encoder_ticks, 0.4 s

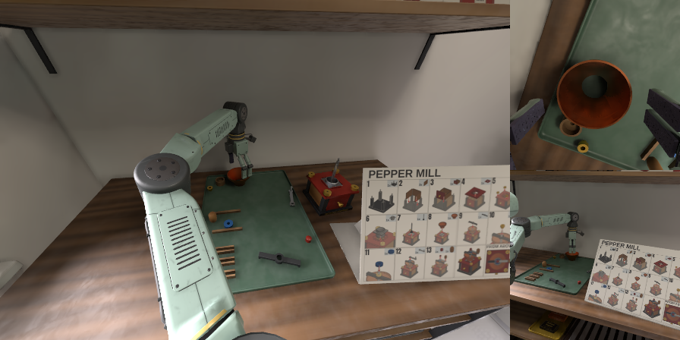R joints -42 108 94 62 72 96 33, 852 111 79, 0 0 -100, -80 -61 0, 120. Torso joints 608. Base. Camera 244 5 496, 82 5 -57, 6 -100 0
1572,3282,3112,2750,2869,3136,2418,120,608,0,0,2048

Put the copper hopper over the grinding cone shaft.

1568,3262,3127,2768,2879,3109,2360,120,608,0,0,2048
